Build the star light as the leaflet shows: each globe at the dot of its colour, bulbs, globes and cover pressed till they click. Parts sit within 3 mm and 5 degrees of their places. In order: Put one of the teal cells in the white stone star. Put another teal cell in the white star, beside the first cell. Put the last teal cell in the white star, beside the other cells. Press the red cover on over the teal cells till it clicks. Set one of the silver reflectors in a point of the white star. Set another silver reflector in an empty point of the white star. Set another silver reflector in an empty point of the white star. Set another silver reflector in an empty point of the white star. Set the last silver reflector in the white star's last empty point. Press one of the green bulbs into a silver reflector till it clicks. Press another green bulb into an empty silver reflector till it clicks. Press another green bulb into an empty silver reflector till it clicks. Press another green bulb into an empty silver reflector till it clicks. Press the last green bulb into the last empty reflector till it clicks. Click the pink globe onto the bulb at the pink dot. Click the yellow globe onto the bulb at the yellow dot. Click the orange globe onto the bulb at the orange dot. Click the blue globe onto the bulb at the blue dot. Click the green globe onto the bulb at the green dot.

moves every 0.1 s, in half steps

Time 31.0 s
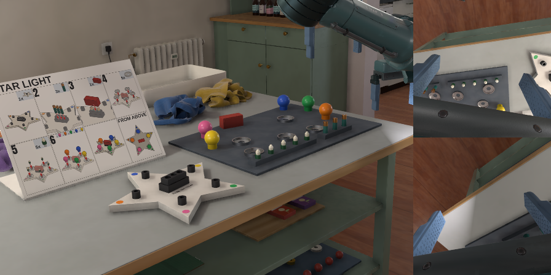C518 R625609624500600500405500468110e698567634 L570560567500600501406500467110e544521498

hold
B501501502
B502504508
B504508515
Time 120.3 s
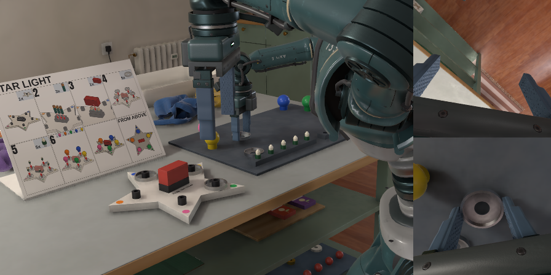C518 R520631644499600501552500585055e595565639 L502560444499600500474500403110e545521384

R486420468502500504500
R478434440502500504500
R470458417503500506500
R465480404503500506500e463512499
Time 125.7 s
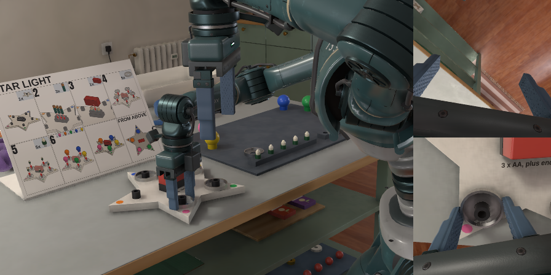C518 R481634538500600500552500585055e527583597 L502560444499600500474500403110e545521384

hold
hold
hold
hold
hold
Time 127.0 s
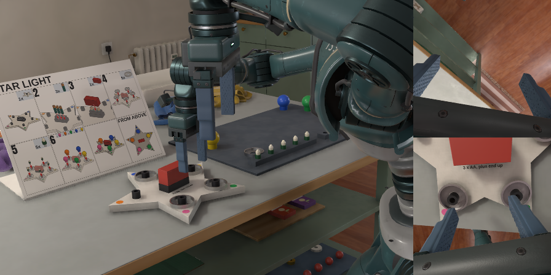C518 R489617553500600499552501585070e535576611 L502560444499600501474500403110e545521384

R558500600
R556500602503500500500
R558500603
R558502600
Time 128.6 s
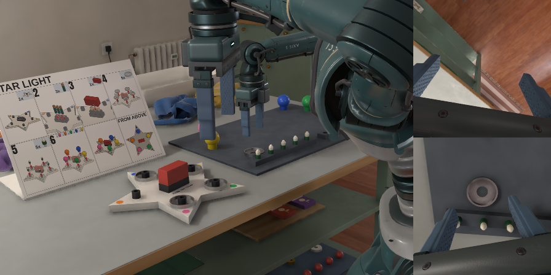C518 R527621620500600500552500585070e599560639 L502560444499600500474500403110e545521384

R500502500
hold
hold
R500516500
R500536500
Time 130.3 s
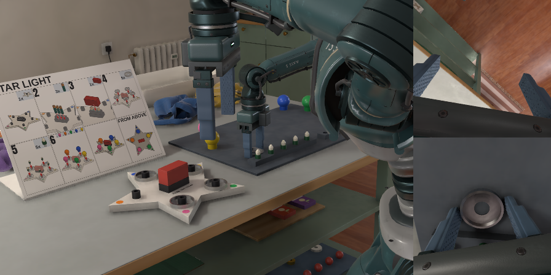C518 R528637620500600500552501585057e598563639 L502560444499600500474500403110e545521384

R500500500500500500460
R500500500500500500460
R500500500500500500490
R500496500500500500490
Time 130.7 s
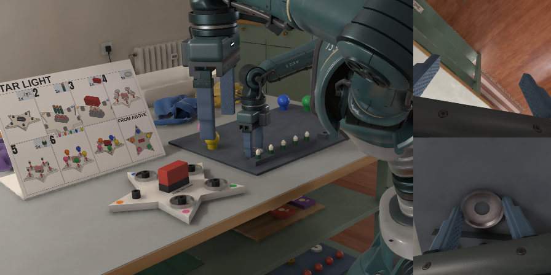C518 R528637620500600500552500585053e598563639 L502560444499600500474500403110e545521384

R500478500501498501490
R500456500
R494432495503498503500
R484420485502496504500
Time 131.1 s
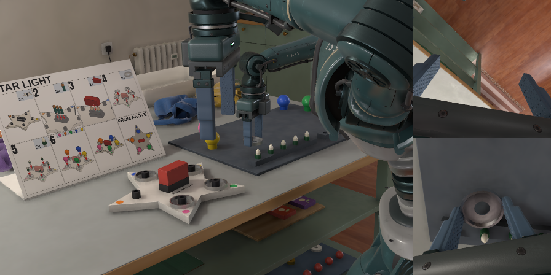C518 R527626619498600501551500586053e599561639 L502560444499600500474500403110e545521384

R463426467503496506500
R445444448503496506500e441514503
R430468434503496506500e413528497
R425488427503494506500e402536490
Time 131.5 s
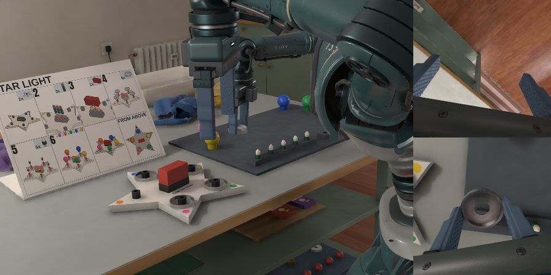C518 R515616608494600503548500588053e588564639 L502560444499600500474500403110e545521384

R424500423502494504500e396536481
R422500425503496506500
R421498423502496507500
R421500423502496507500
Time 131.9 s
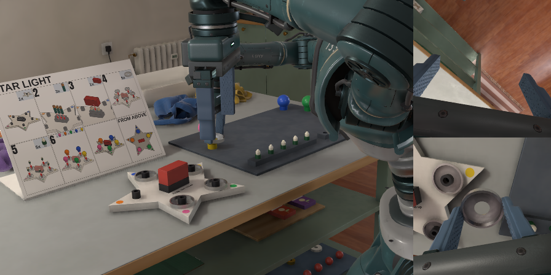C518 R500616594491599505545500589053e566571634 L502560444499600500474500403110e545521384

R422500425502496507500
R422500425505496507500
R424500423505496507500
R424498423502496507500
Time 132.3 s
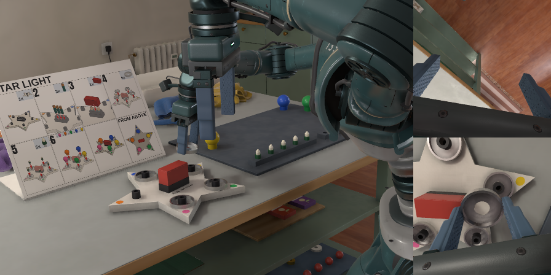C518 R482616575486599507542499591053e546574623 L502560444499600500474500403110e545521384

R422498425502494507500
R422500425502494507500
R421502423503496508500
R424506426503496508500
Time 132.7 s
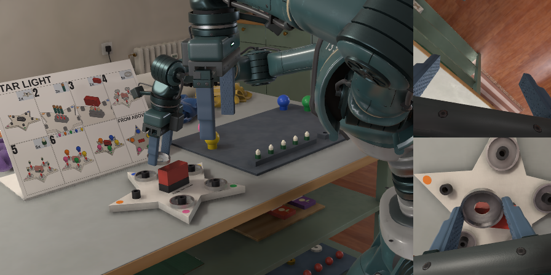C518 R465616559481598509539500592053e531574607 L502560444499600500474500403110e545521384

R433518434503496506500
R443532446503496506500
R463538467500496506500
R484536485
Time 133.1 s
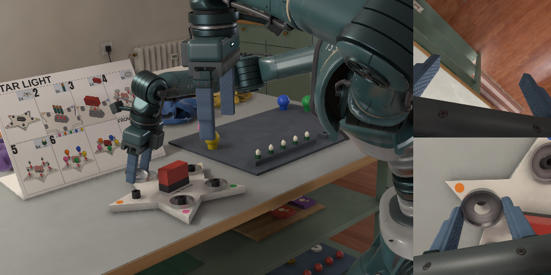C518 R455622549478597509537499593053e523575594 L502560444499600500474500403110e545521384

R494530497500498503500
R497520500
R500512500
R501508501
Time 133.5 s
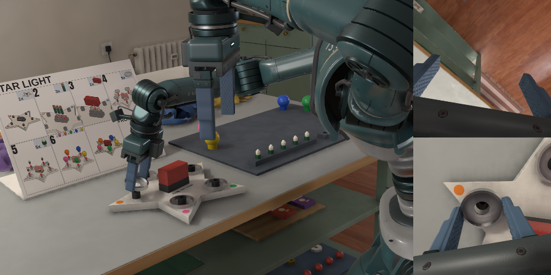C518 R454626549477597510536499593053e523577593 L502560444499600500474500403110e545521384

R501504501
hold
hold
R500508500
R500514500
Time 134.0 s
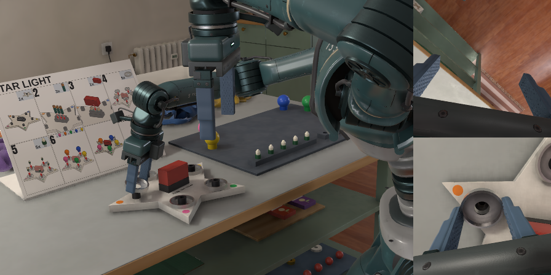C518 R454628549477597510536499593053e524577593 L502560444499600500474500403110e545521384

R501516499
R500510500
R500508500
R497504500
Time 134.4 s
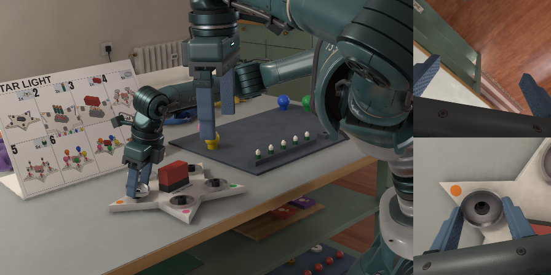C518 R454630549477597510536499593053e524578593 L502560444499600500474500403110e545521384

R496502502
R496500502
R496500502
R496502502499500499500
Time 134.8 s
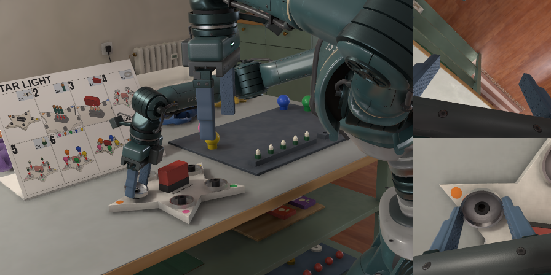C518 R454630550477597509536499593053e524578593 L502560444499600500474500403110e545521384

R496502502497500492500
R496504502494500486500
R499506501492500482500
R500506500492500479500
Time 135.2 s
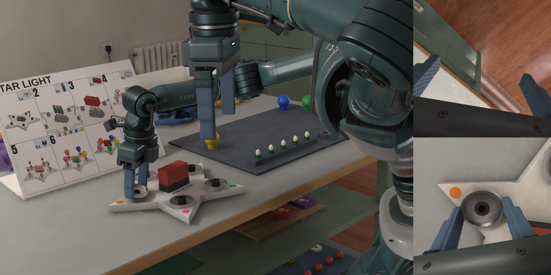C518 R454631549488599504536500593053e522578590 L502560444499600500474500403110e545521384

R501508501493500481500
R500508500495500485500
R500510500497500489500
R500510500497500492500
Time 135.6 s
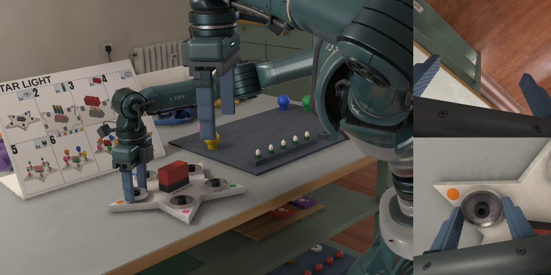C518 R454633549499600500536500593053e520577585 L502560444499600500474500403110e545521384

R500510500
R500508500
hold
hold
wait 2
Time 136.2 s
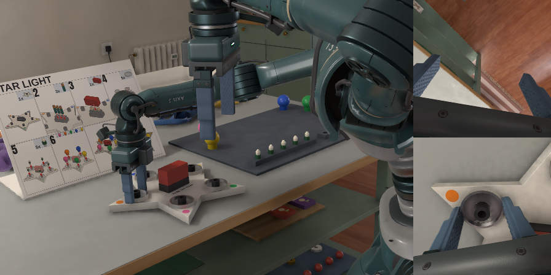C518 R454634549500600500536500593053e520578584 L502560444499600500474500403110e545521384

R500502500500500500515
hold
hold
hold
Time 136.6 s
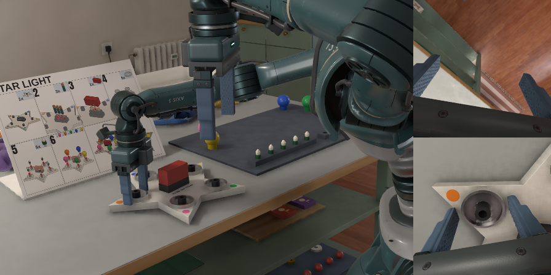C518 R454634549500600500536500593068e520578584 L502560444499600500474500403110e545521384

hold
hold
R500490503
R502468504500498500500
R509442505500494500500
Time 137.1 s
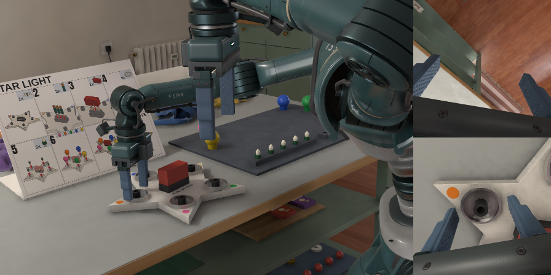C518 R454630550500600500535500594068e520576585 L502560444499600500474500403110e545521384

R522424514500492500500
R543428530500490500500
R569450549499490499500
R585474561499490499500
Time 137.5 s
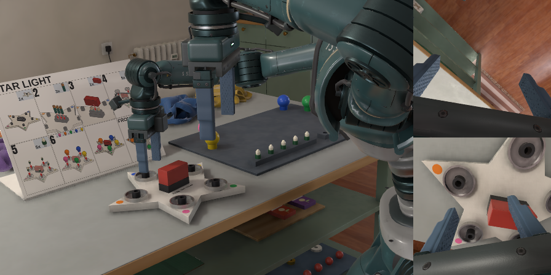C518 R465617558500600500528500596068e524573598 L502560444500600501474500403110e545521384

R593492565500490500500
R594498563500490500500
R595502564500488497500
R594502566500488497500
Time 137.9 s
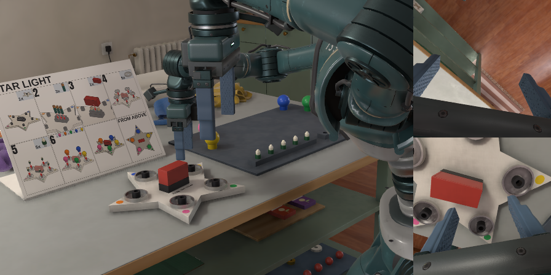C518 R485616571499600500520500598068e539575617 L502560444500600501474500403110e545521384

R594502566500490497500
R595502564500490497500
R594502566499488499500
R594502566500488500500
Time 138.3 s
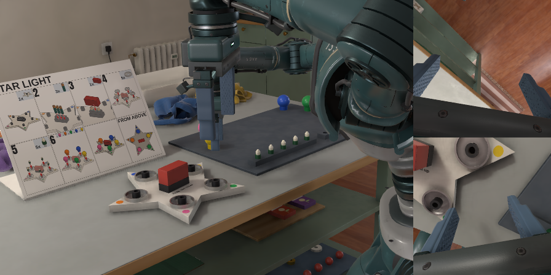C518 R502616583499600500513500599068e559573631 L502560444500600501474500403110e545521384

R594502566500490500500
R591502563500490497500
R588506561500490497500
R575512551500490500500
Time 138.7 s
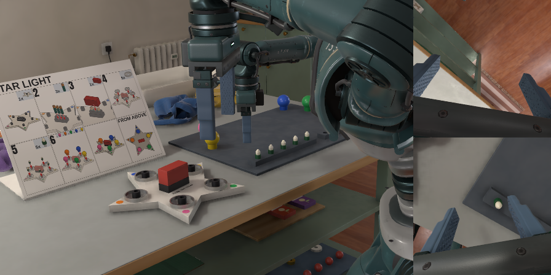C518 R522617597500600500506500600068e584567638 L502560444500600501474500403110e545521384

R553520537500492500500
R531522522
R513516509
R503510503
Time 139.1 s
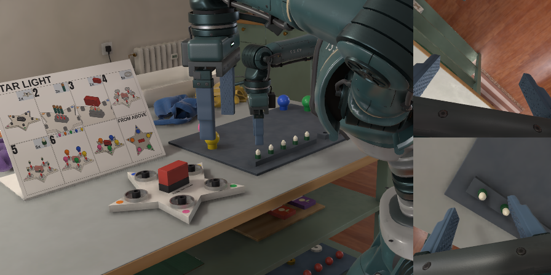C518 R529621602500600500502500600068e595563639 L502560444499600500474500403110e545521384

hold
hold
hold
R500500500500500500464
hold
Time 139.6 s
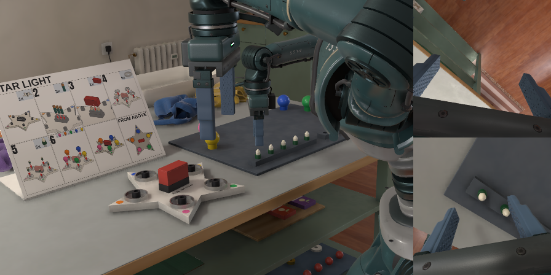C518 R529621602500600500502500600064e595563639 L502560444499600500474500403110e545521384

hold
hold
hold
hold
